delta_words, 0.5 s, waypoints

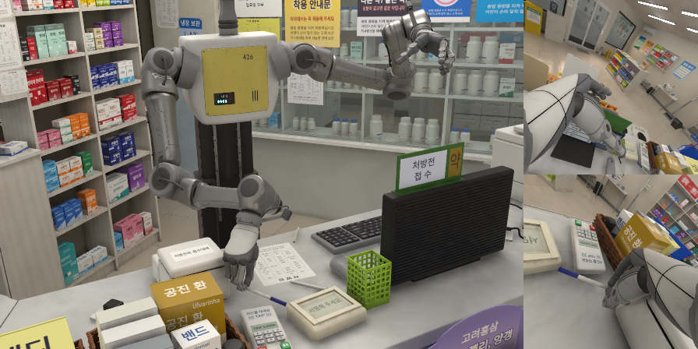R -65 679 1098, -3 100 -4, -39 -5 -92, 0, tips 18 42 122, 19 60 123, 7 48 69, -11 46 62. L 420 199 1427, -60 44 -67, -76 -4 65, 104, tips 9 10 133, 25 -112 135, 7 -113 135, -11 -113 131. Camera 732, -1 34 94, 100 4 0

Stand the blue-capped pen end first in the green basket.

R right 38 up 84 near 2 tipnear 12 ccw 27 tipleft 12 open 1t501504498i501496498m500500500r500500500 L right 0 tipaway 0
